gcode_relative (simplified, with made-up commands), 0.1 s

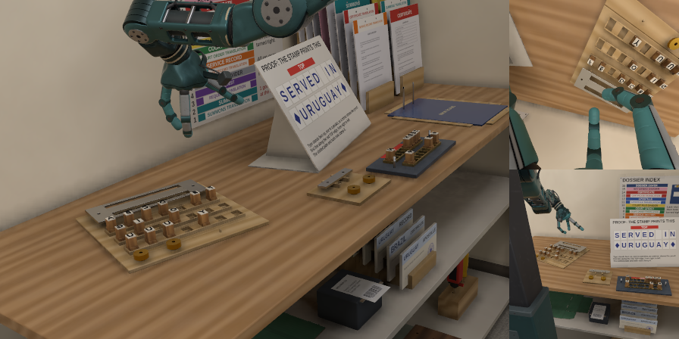R 623 71 190, 18 -12 -98, 35 93 -5, 96, tips 0 -123 126, 20 12 152, -20 12 153. Base. Camera -237 947 519, 59 -74 -34, -80 -60 -8

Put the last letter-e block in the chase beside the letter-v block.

G91 G1 X0.4 Y0.0 Z-4.0 A0.0 B0.0 C0.0 S96.6
M100 (thumb) 0.0 -0.4 -1.4
